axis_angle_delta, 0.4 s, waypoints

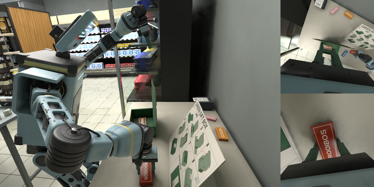R 418 -371 15, 0 0 -100, -98 22 0, 56. L 573 82 535, 25 -4 -97, -16 -99 0, 25. Base. Camera 338 -903 604, 14 93 -35, 98 -18 -7

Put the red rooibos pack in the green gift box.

right position: 0.0 0.1 6.8; gripper: 4.6
base: 0.0 0.0 0.0
